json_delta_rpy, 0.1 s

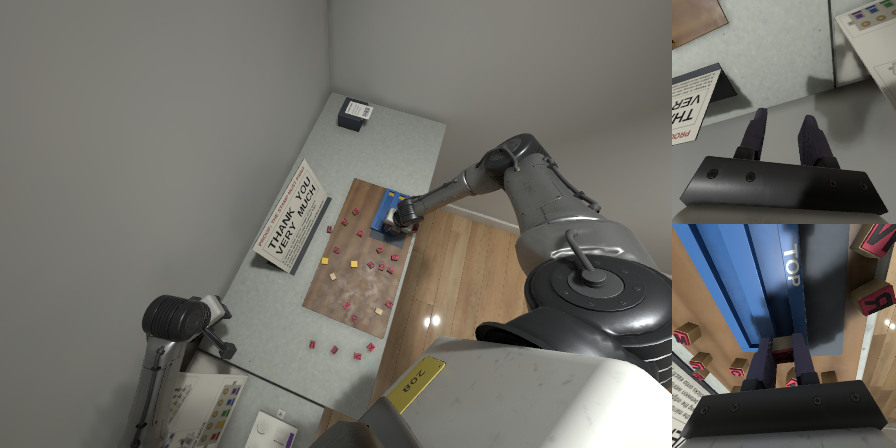R 328 -420 56, 14 7 -99, -89 -42 -16, 23. L 400 190 298, 0 0 -100, 0 100 0, 40. Base. Head -40 69. Camera 203 -36 966, 28 -23 -93, -64 -77 0

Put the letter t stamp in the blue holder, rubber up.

{"right": {"position": {"x": -0.7, "y": 0.8, "z": -1.9}, "grip": 0.00}}
